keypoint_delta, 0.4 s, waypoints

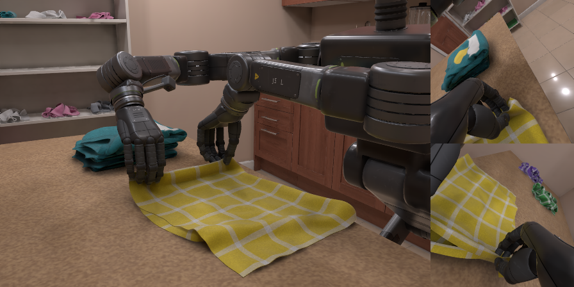R -129 259 722, 2 100 -2, 51 -3 -86, 1, tips 16 42 122, 21 58 125, 4 58 125, -12 55 121, -27 57 109. L 19 261 828, 2 100 -3, 61 -4 -79, 0, tips 16 -44 122, 21 -57 125, 4 -56 124, -13 -53 122, -28 -55 109. Base. Camera 1122, 0 26 97, 100 1 0

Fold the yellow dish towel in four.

R524448466494500509489502516t501509497i499492498m500496498r500499500l500499500 L523448468490501512490498512t501492497i499508497m500502499r500500500l500501500 B500500500
